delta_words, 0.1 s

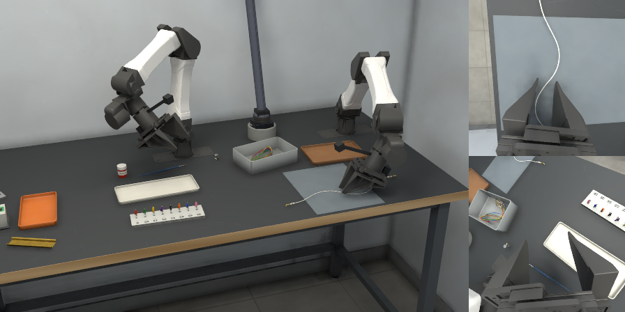R -172 730 1646, 63 74 -21, -42 9 -90, 75. L 305 852 1567, -45 89 -6, -9 2 100, 31. Camera 1673, -1 43 90, 100 2 0

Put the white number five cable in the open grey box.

R right 0 L down 4 tipaway 0
